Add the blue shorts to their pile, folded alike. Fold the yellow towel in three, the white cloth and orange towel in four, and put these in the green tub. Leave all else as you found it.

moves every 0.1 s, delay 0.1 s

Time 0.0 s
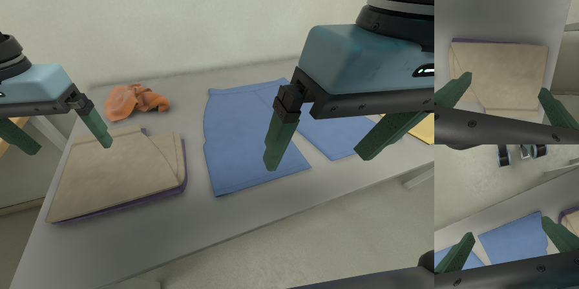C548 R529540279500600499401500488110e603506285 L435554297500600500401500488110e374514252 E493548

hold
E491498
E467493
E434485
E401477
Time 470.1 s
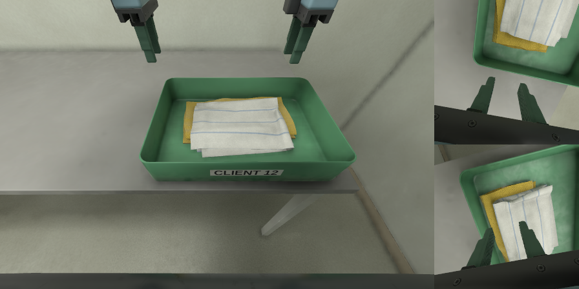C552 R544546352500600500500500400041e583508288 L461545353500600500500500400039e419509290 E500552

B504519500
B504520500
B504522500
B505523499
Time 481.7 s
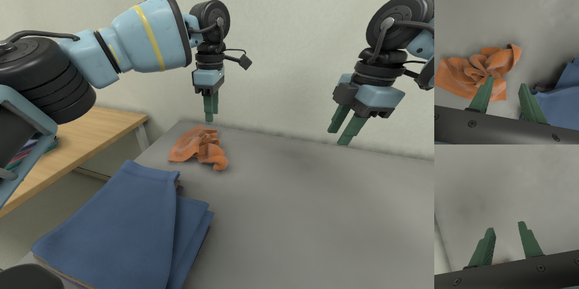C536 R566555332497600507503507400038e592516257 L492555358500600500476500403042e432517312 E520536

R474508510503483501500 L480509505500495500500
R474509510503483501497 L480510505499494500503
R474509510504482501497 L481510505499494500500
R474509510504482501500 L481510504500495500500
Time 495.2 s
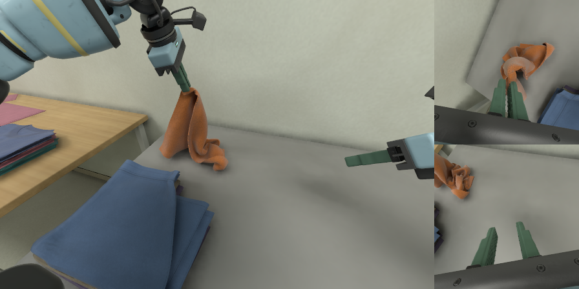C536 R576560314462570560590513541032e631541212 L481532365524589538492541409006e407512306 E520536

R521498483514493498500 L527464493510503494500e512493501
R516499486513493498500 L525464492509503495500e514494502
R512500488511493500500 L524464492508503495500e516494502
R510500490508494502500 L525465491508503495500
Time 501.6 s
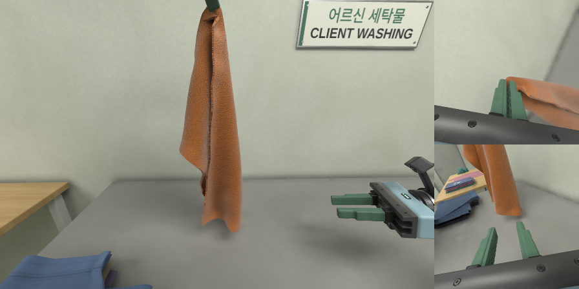C520 R565565323409526532533500594032e640558233 L498468339529541587520586453004e429500275 E500520

hold
hold
hold
hold
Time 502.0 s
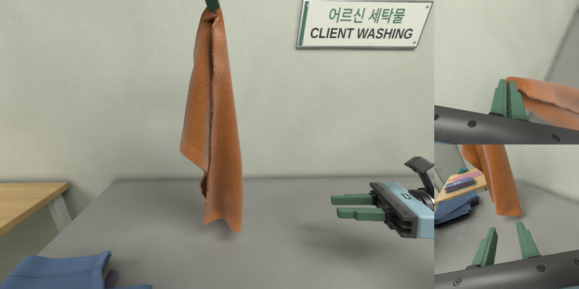C520 R565565323409526532533500594032e640558233 L498468339529541587520586453004e429500275 E500520

hold
hold
hold
hold
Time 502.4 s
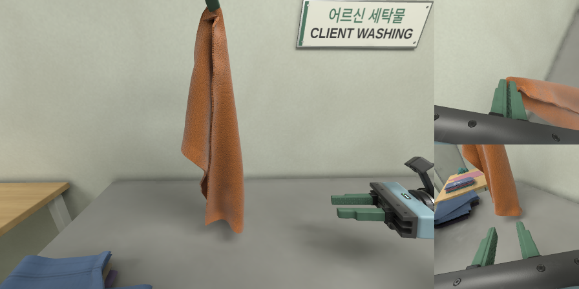C520 R565565323409526532533500594032e640558233 L498468339529541587520586453004e429500275 E500520

hold
hold
hold
hold
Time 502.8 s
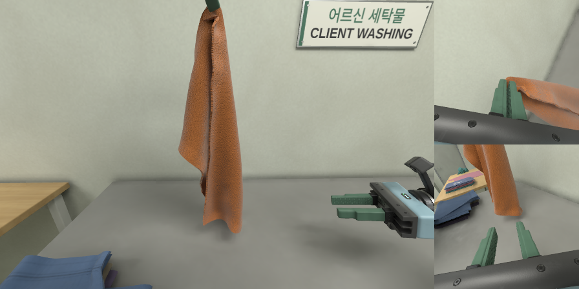C520 R565565323409526532533500594032e640558233 L498468339529541587520586453004e429500275 E500520

hold
hold
hold
hold
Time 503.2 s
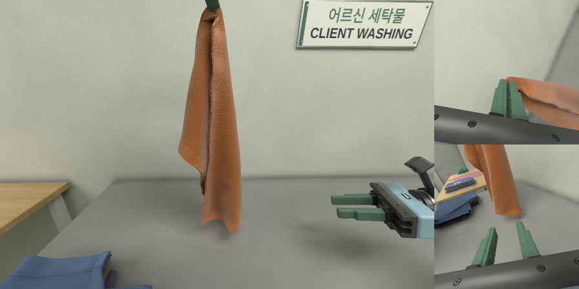C520 R565565323409526532533500594032e640558233 L498468339529541587520586453004e429500275 E500520

hold
hold
hold
hold
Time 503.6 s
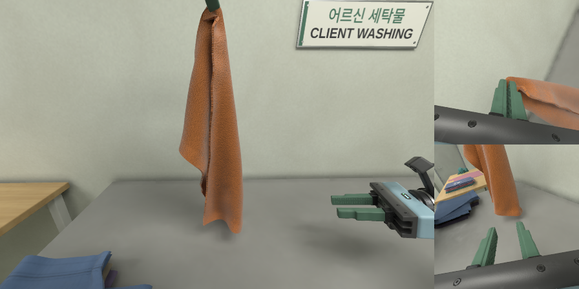C520 R565565323409526532533500594032e640558233 L498468339529541587520586453004e429500275 E500520

hold
hold
hold
hold
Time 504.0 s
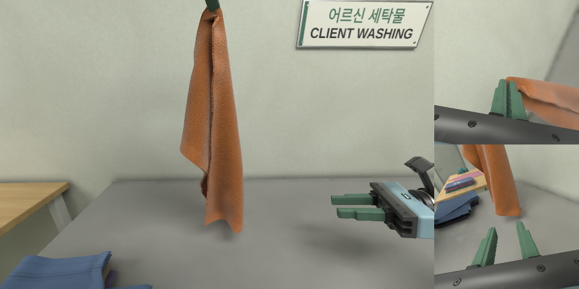C520 R565565323409526532533500594032e640558233 L498468339529541587520586453004e429500275 E500520

hold
hold
hold
hold
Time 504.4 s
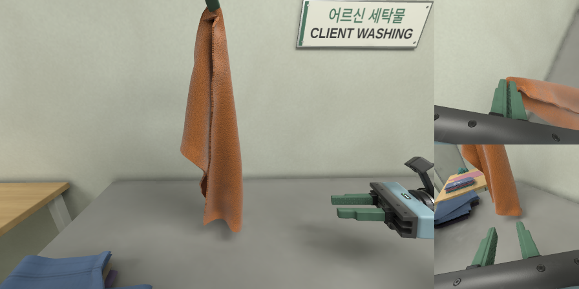C520 R565565323409526532533500594032e640558233 L498468339529541587520586453004e429500275 E500520

hold
hold
hold
hold
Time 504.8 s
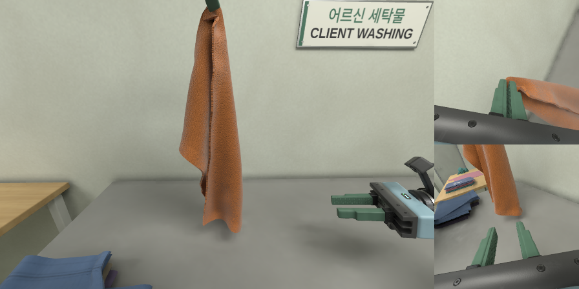C520 R565565323409526532533500594032e640558233 L498468339529541587520586453004e429500275 E500520

hold
hold
hold
hold
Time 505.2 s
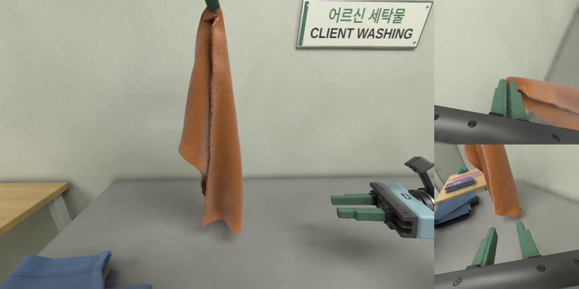C520 R565565323409526532533500594032e640558233 L498468339529541587520586453004e429500275 E500520

R490500498499503499500 L500497503
R479501497498508497500 L501494506
R471501496498512496500 L502492507
R468502495498513496500e500489501 L502492507
